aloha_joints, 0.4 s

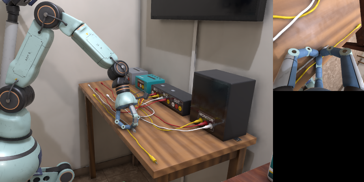R joints 25 9 114 -42 37 157, 396 -305 5, 2 -54 -84, -85 -45 28, 7, tips 0 -9 132, 11 7 132, -9 7 132. Torso joints 24. Base. Camera 45 -1046 436, 42 85 -31, 90 -44 1
[0.432, 0.155, 1.995, -0.729, 0.643, 2.737, 0.05, 0.000, -0.009, 0.132, 0.011, 0.007, 0.132, -0.009, 0.007, 0.132, 0.024, 0.000, 0.000, 0.000]

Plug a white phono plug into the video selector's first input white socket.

[0.434, 0.161, 1.997, -0.736, 0.635, 2.744, 0.00, 0.000, -0.006, 0.131, 0.004, 0.002, 0.128, -0.003, 0.002, 0.128, 0.024, 0.000, 0.000, 0.000]
